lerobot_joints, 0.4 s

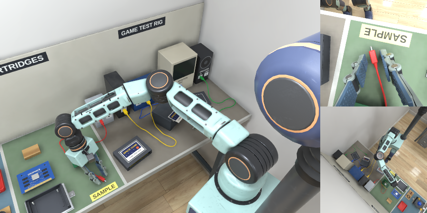R joints 7 85 71 77 -64 86 -130, 458 263 26, -33 -9 -94, -25 97 -1, 31. Torso joints 438. Base. Camera -37 451 965, 46 -50 -73, -71 -70 3
{"j1.pos": 6.6, "j2.pos": 84.6, "j3.pos": 70.9, "j4.pos": 76.5, "j5.pos": -64.1, "j6.pos": 85.8, "j7.pos": -129.9, "grip.pos": 22, "t1.pos": 437.9, "forward.pos": 0.0, "left.pos": 0.0, "turn_left.pos": 0.0}

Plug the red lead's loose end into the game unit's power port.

{"j1.pos": 6.6, "j2.pos": 84.5, "j3.pos": 71.0, "j4.pos": 76.5, "j5.pos": -64.0, "j6.pos": 85.9, "j7.pos": -129.9, "grip.pos": 0, "t1.pos": 437.9, "forward.pos": -0.1, "left.pos": 0.0, "turn_left.pos": 0.0}
